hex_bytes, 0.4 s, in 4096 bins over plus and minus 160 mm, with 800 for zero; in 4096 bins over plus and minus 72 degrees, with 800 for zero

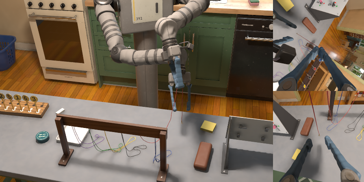R 153 998 1195, 1 69 -72, -100 0 -1, 45. L 136 837 1149, 17 74 -65, 20 -67 -72, 0. Camera 1965, -3 60 80, 100 5 0

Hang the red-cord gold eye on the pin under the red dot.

85380A9607DA7FF826C20800800800800800800FFF
